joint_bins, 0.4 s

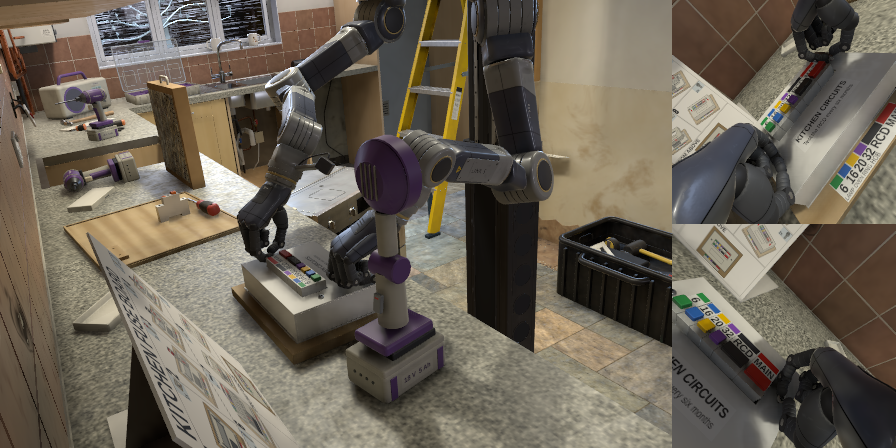R joints -8 65 -83 56 32 -61 63, 571 125 976, 0 0 -100, 98 22 0, 0, tips 11 41 105, 24 53 109, 7 45 70, -10 41 62, -22 41 56. L joints 58 23 -40 91 36 -77 -34, 499 322 970, 1 -1 -100, -94 33 -1, 0, tips 18 -41 104, 19 -53 104, 7 -44 69, -10 -41 62, -21 -40 56. Torso joints 728. Base. Camera 868 1016 1402, -41 -83 -37, -87 48 -10

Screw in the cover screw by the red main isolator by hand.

128 128 128 128 128 128 128 0 131 128 127 127 129 127 128 128 128 128 128 128 128 128 128 128 128 128 128 128 128 128 0 128 128 128 128 128 128 128 128 128 128 128 128 128 128 128 128 128 128 128
